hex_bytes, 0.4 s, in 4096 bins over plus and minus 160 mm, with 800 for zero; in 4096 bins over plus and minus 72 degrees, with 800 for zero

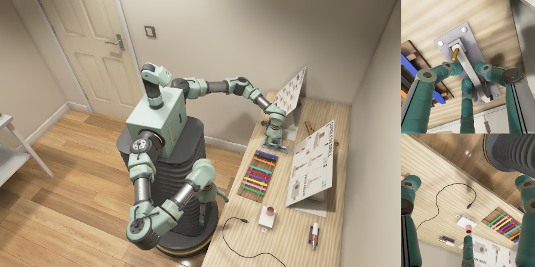R -51 1035 561, 0 100 0, 30 0 95, 142, tips 0 -82 147, 71 41 147, -71 41 147. L 334 1275 1074, 0 100 0, 34 0 94, 21, tips 0 20 148, 15 -9 146, -15 -11 146. Base. Camera 2101, -6 73 68, 100 8 0

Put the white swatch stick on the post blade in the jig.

8008008008008008000008008008008008008008008008008037FF79F800800800C9680080080080D7FA8087C37FB80B800800800
